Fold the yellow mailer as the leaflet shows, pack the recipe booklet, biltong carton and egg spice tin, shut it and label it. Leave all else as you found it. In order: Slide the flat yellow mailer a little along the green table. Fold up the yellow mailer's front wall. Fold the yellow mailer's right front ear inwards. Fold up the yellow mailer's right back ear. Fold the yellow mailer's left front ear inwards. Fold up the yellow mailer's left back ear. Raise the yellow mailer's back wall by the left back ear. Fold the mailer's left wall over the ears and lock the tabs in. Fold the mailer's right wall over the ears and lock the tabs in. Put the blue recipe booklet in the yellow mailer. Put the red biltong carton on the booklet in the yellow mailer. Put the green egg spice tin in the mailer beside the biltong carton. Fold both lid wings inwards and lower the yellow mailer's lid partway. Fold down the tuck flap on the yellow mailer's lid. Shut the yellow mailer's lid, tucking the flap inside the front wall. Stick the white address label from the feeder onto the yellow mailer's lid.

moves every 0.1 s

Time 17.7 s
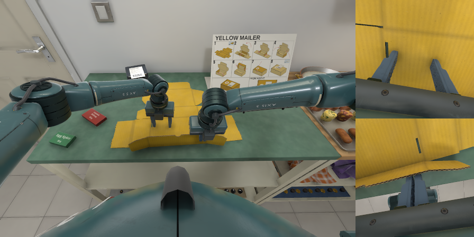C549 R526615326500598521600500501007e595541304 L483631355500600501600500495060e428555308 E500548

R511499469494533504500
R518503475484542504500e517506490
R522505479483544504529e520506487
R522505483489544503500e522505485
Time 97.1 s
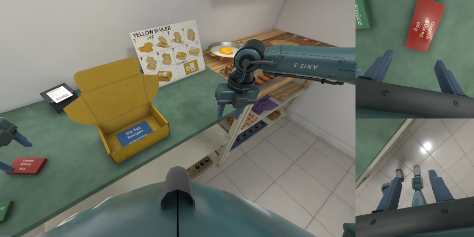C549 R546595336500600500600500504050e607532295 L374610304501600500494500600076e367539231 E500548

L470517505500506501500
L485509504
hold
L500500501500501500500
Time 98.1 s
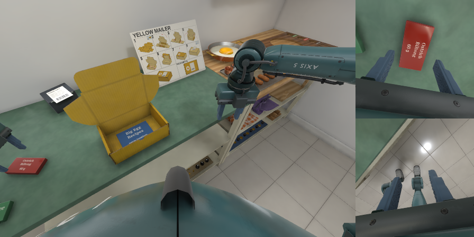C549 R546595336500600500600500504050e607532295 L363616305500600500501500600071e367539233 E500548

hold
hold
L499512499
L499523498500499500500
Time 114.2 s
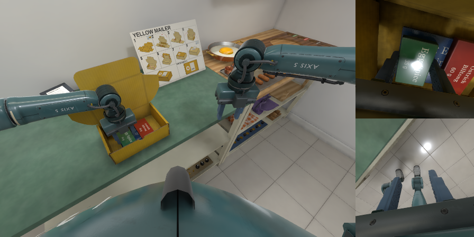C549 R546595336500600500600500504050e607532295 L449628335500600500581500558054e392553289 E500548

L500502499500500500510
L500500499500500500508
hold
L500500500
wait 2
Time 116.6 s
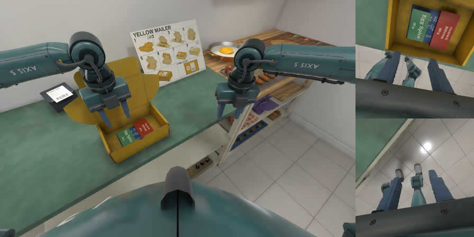C549 R546594336500600500600500504050e607532296 L454589327500600500581500559050e390537288 E500548

B505489533
B506484546
B508480557
B509476566
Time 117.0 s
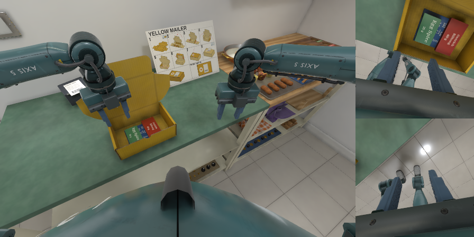C549 R546594336500600500600500504050e607532295 L454590327500600500581500559050e390537288 E500548

B511474573
B511473577
B512473578
B511473576
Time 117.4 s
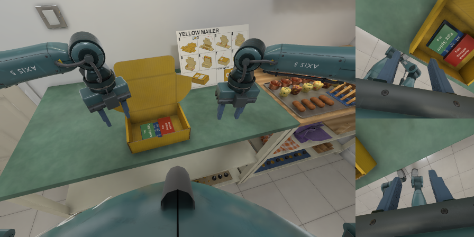C549 R546594336500600500600500504050e607532295 L454590327500600500581500559050e390537288 E500548

B511474572
B509477566
B508480558
B506484547
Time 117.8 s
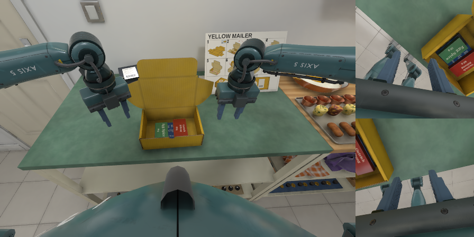C549 R545594336500600500600500504050e607531297 L454589326500600500581500559050e389537286 E500548

B505488534
B503492521
hold
L500500500
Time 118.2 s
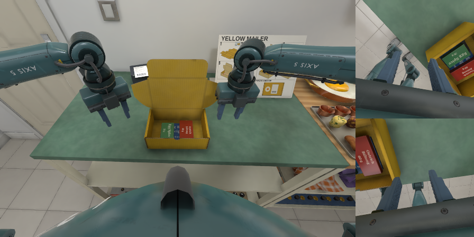C549 R546594336500600500600500504050e607531295 L454590326500600500581500559050e389537288 E500548

hold
hold
hold
R514489506500517500500 L483492521500484500500
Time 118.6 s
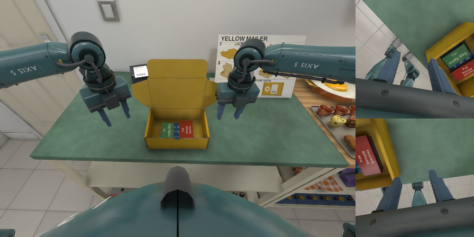C549 R546594336500600500600500504050e607532295 L454590327500600500581500559050e390537288 E500548

R526478513500534500500 L467485542500468500500
R529475519500543500500 L468483554500460500500
R524478520500543500500 L481487556500459500500
R518483522500542499500 L497491558500459500500
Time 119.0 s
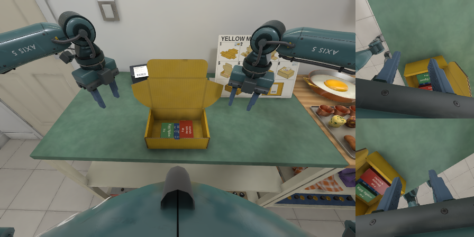C549 R555586342500600500591500458050e611529292 L444584343500600500549500587050e393535291 E500548

R512487524501542499500e492490505 L510495557500461501500
R505492526501542499500 L527499540501472501500
R500495529501542500500 L539501520501484501500
R494498531500542500500 L542502507501493500500
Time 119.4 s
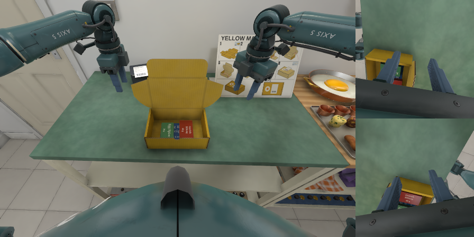C549 R559581353500600500544500410050e606526295 L452583363500600499502501600050e408534302 E500548

R487499532501541500500 L538504502501497500480
R474500524501530499500 L528503501
R462501514501516499500 L517501500
R458503506501506500500 L507500500
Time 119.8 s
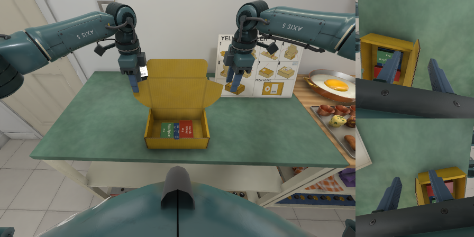C549 R549581363500600499502499400050e593526303 L464584363500600500499500600050e416534306 E500548

R462504502501502500480 L502500500
R473503500
R483501500500500500460 L500500500500501500460
R492500500500500501463 L500500500500500500466
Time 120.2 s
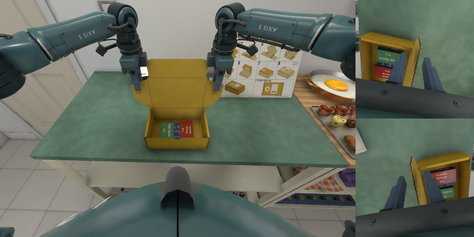C549 R537582364501600500500500400029e585526307 L465584363500600500500500600025e417534306 E500548

L500500500500500500500
hold
hold
hold
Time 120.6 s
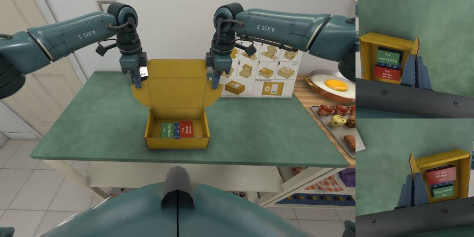C549 R536582364500600500500500400003e585527307 L465584363500600500500500600002e417534306 E500548

hold
hold
R500500498500509500500 L501500497500490500500
R500500495500520500500e503494498 L501500494500479500500
R499500491501532500500 L502500491500469500500
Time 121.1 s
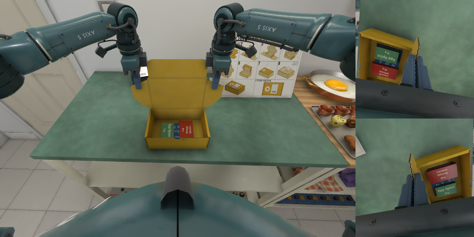C549 R536582363500600500492500400002e585526307 L465584363500600500490500600002e416534305 E500548

R497500490501540500500 L503500490500461500500
R494500489500545500500 L505500489500455500500e497496499
R492500490500548500500 L507500490499452500500
R491500491500549500500 L509500491499451500500
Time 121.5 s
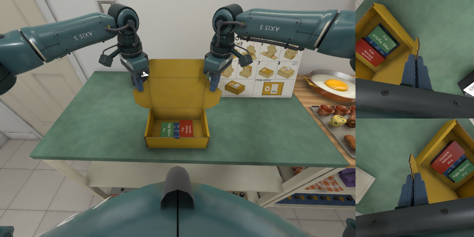C549 R534582359500600500439500421002e587524306 L467583359500600501439499579002e414533305 E500548

R490500492501548500500 L510500492500451500500
R489500494502546500500e496491500 L510500493501454500500
R490500494503542500500 L509501494502458500500
R492501493505534501500 L508502494504465499500
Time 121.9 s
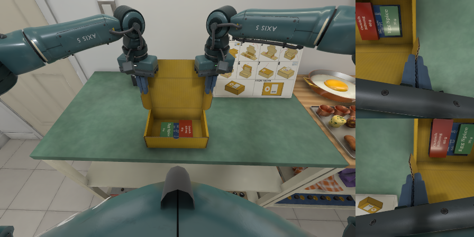C549 R530582356500600501403500476002e585521306 L471584355500600502403500525002e415533305 E500548

R495504491509526501500 L505504491508473499500
R498506487516515501500 L501506486515485499500
R501509481522506500500 L498510481521494499500
R503514477527501500500 L496515477526498500500
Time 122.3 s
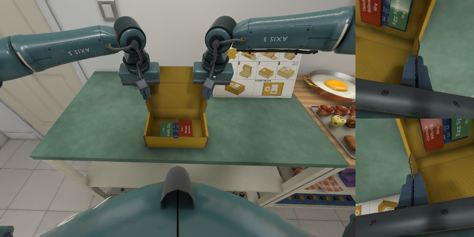C549 R527585350500598522400499506002e591518302 L474586350500597523400502494002e408533301 E500548

R503518475529500500500 L496519476529498500500
R503522476529501500500 L496521478529498500500
R502523479528501501500 L496522481528498500500
R502522483524500501500 L496520486525499500500
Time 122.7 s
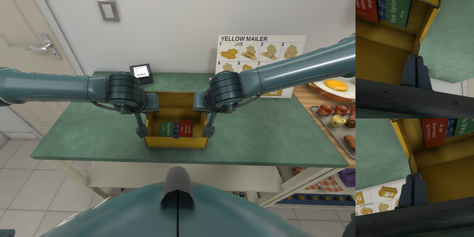C549 R527593341500580560400497505002e595519301 L474594340500580560400504495002e400539297 E500548

R502518487519500501500e491520509 L497517490520499500500
R501511493511501501500 L497510495512498499500
hold
R502501499501500501500
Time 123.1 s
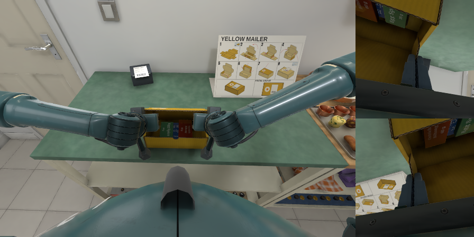C549 R527597338500567574400496505002e592525304 L474599337501567574400506496002e400546297 E500548

hold
hold
L500500500500500500500
hold
hold
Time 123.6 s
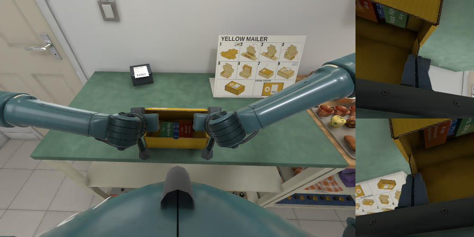C549 R528597338500567574400495504002e593525303 L474599337501567574400505496002e401546297 E500548

hold
R501501500 L500500500
hold
hold
hold
L500500500
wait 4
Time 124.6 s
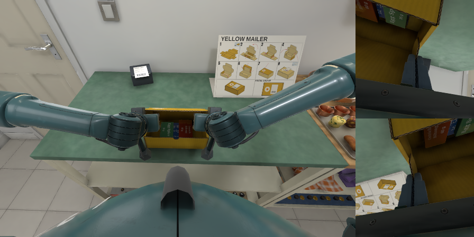C549 R528597338500567574400495504002e593525303 L475599337501567574400505496002e401546297 E500548

L500500500500500500512
hold
hold
hold
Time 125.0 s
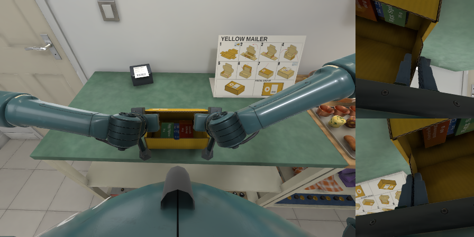C549 R528598338500567574400495504002e593525303 L474599337501567574400505496014e401546297 E500548

L499495496500499500500
L497487486
L488482483
L472487490
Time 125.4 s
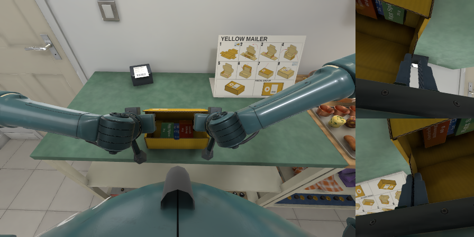C549 R528598338500567574400495504002e593525303 L472595332500567574400505495014e398544296 E500548

L466492498495502495522
L475493499485506486500e453482452
L488489497478509479500
L495486496477510476500
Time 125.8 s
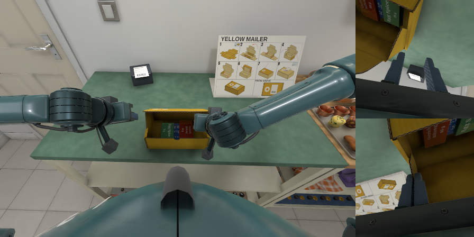C549 R528598338500567574400495504002e593525303 L462590331521579557403526501036e381538278 E500548

L497485495477510476500
L499486496477510476500
L500488496476509475500e492507484
L501490495477505473500e495512489
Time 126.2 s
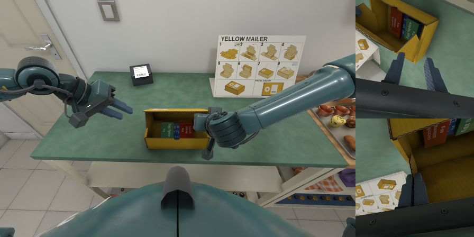C549 R528597338500567575400495504002e593525303 L460585330556579526418558498036e374537266 E500548

L503491495477500472500
L504492496478497472500
L504492496478497472500
L504493496478497472500
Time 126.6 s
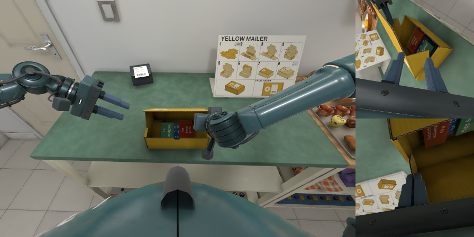C549 R528597337500567575400495504002e593525303 L462581328583556507448581474036e373543263 E500548

L505493497478497472500
L507494497477497472500
L508495498477497472500
L510496499478497472500
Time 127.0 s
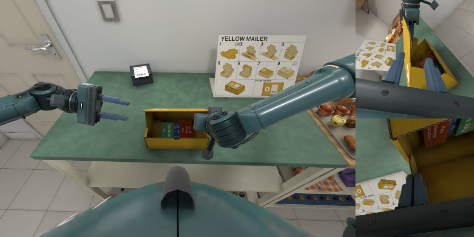C549 R528597337500567574400495504002e593525303 L464580327597524499479583448036e374550264 E500548

L513498499480497474500
L524498499487498484500
L532499499495499494490
L530499500
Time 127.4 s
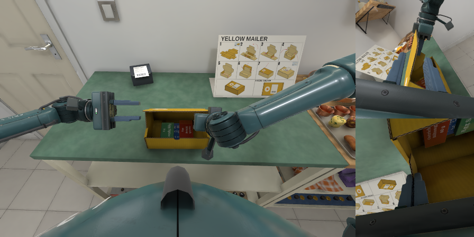C549 R528597338500567574400495504002e593525303 L475579327600500500501574433028e378557267 E500548

L520500500500500500467
L509500500
hold
L500500500
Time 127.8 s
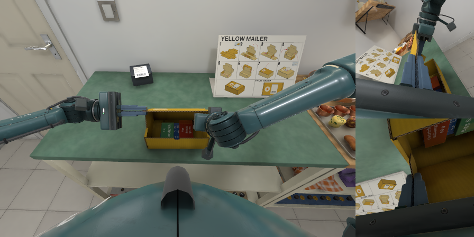C549 R528597338500567574400495504002e593525303 L478579327600500500500574433002e379559270 E500548

hold
hold
R500500500500500501512
hold
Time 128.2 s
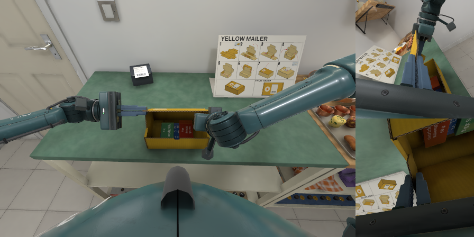C549 R528597337500567574400495505012e593525303 L478579327600500500500574433002e379558270 E500548

hold
hold
R500498498
R500490489
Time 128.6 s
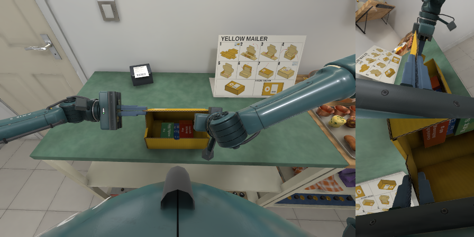C549 R528597337500567574400495504014e593525303 L478579327600500500500574433002e379558270 E500548

R505482482497500499500
R521484486486500499500
R536488496477498499540e545476463 L500501500502500500500
R537481503480490497540 L500504498509500500500
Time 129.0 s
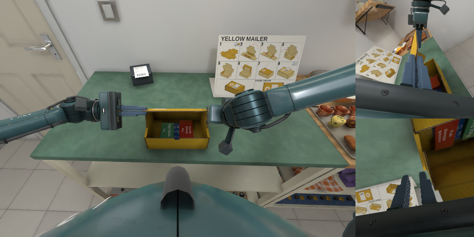C549 R538590332499581558400497503023e604518295 L478579327600500500500576435002e379559270 E500548

R529472505486480495540 L500507496518500500500
R517470506489472493540 L500511494526500500500
R503473508488466491540 L500513494533499500500e500508495
R477481509487463491540 L500515495537499499500e501510495
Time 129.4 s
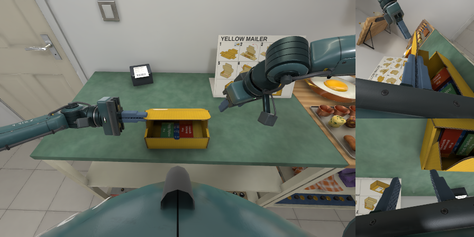C549 R543580335489589543405504468054e615511281 L478583325600500500500593462002e379561268 E500548

R455488508487463491540 L499516497540500499500
R447495506487463490540 L499517498541500499500
R449500504487463490534 L500517500541499499500
R451503503487463491500 L500516502541499499500
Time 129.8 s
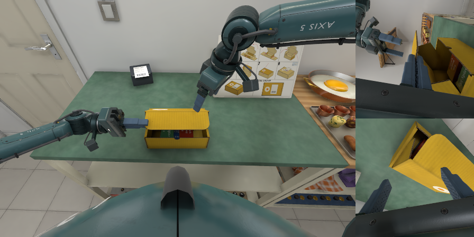C549 R521576337485598514441503419095e598508295 L478591323600500500500597525002e381567266 E500548

R452505502487463492500 L500516505541500499500
R451508503488463492500 L500514507540500499500
R453509503489465492500 L500513507538499499500
R463509501491472493500 L500510507534499499500e507511502
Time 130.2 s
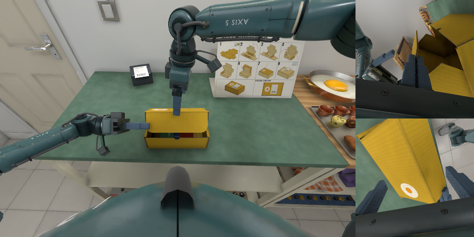C549 R501579338496600491489491401106e572515307 L478597326600501500500569572002e384574265 E500548

R475507500494481495500 L500508507528500499500
R488505501497491498500 L501503504516500499500
L500501501506500499500
R500500500
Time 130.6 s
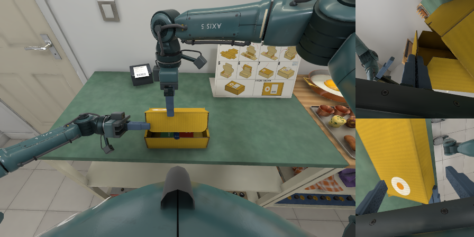C549 R497581338500599486500486401106e561518309 L478598328600501500500554584002e385576266 E500548

hold
hold
R499502500
R492511499500499500500
R486521497499499500500 L500499500499500499500
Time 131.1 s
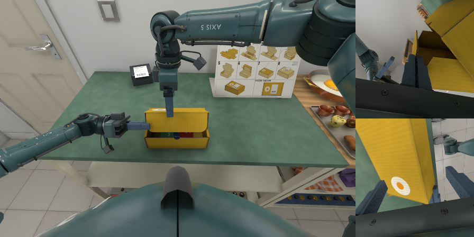C549 R495583338500599487501487401106e560519310 L478598328600501500500554584002e385576266 E500548

R486529498 L500498498493500499500
R490531499 L500496495486500499500
R495527499 L500494493481500499500
R499519500e497506501 L500494494481500499515
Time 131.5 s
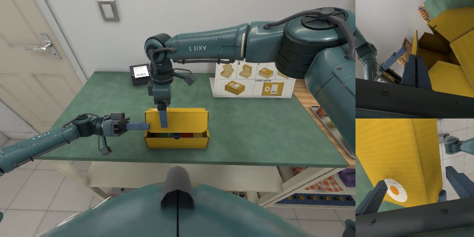C549 R491593337500599485501485401106e556526311 L478597326600501500499565576002e384574266 E500548

R501510500 L500496496488500499500
hold
hold
L499500501500500500500
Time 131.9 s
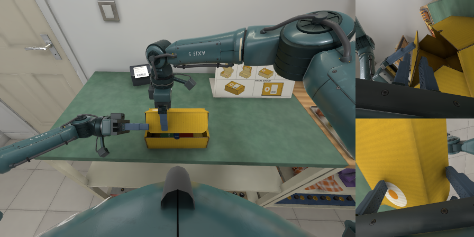C549 R491597337500599486501486401106e555526311 L478596325600500500500576566017e383574265 E500548

L493500501
L486500500
L478502500
L474504500503501501483
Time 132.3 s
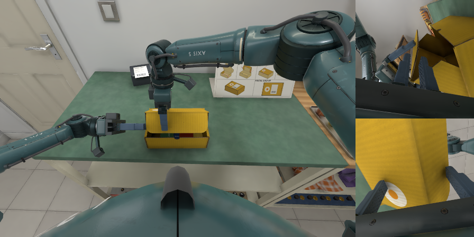C549 R491597337500599486501486401106e555526311 L474596325600500500500576565017e382572264 E500548

L482506501516503505500
L495509502530505510500
L503512502538505513500
L504515502539505513500
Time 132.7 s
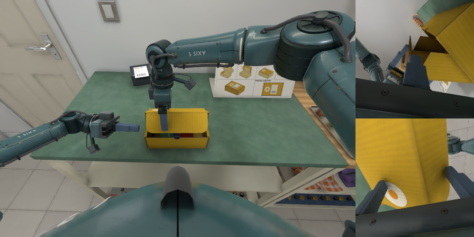C549 R491597337500599486501486401106e555526311 L469599325599510497497554584000e381571263 E500548

L504516502539506513500e499496502
L505515502536506513500
L506514502523503509500
L506514501509501503500
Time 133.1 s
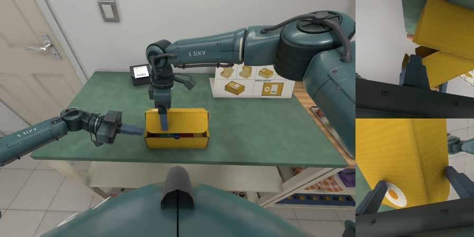C549 R491597337500599485501485401106e555526311 L470606326595530500499503600000e381570264 E500548

L504514500
L502512500
L501507500
hold
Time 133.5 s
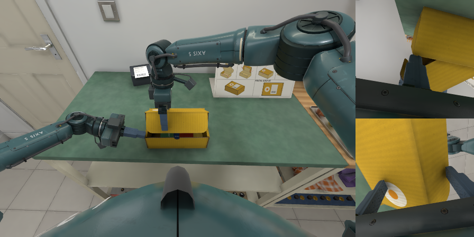C549 R491597337500599486501486401106e555526311 L472610326595531501500500600000e382573264 E500548

hold
R500502501504499500487
R499502502507499500473
R499502502509500500500
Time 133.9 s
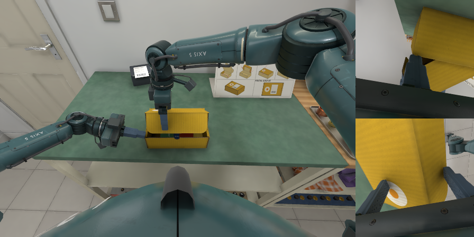C549 R491597337500600490501490400094e556525311 L472610327595530501499499600000e382573264 E500548

R500502502510500500472
R500501502512500500500
R500501502513500501478
R500501501513499501500
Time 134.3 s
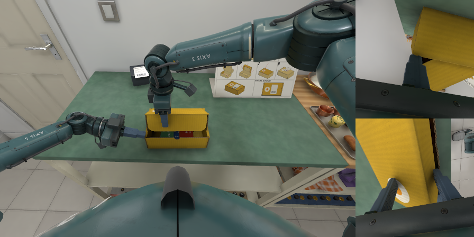C549 R491597339500600508501508400060e558520310 L472610327595530501499500600000e382573264 E500548

R500501501514499500490
R500501502516500499490
R500501502516500500500
R500502501511500500497
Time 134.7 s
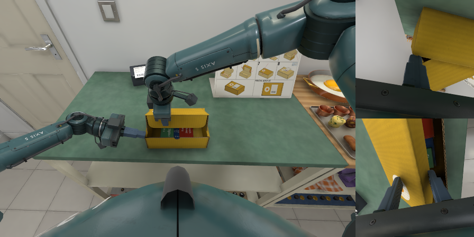C549 R491598339500596527501527404047e557515308 L472610327595530501500499600000e382573265 E500548

R500503501507500500500
R500506498506499500500
R500510496508499500505
R501512495509500500500
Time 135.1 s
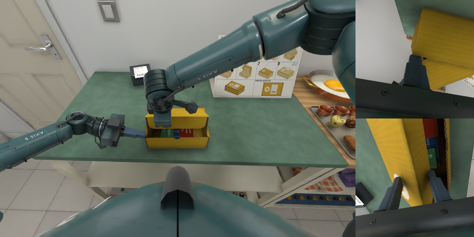C549 R491599338499592539501539408046e556513308 L472610327595530501500500600000e382573265 E500548

R501512495508500500503e490499499
R501512495506500500500e489500499
R500511495505500500500
R500508497
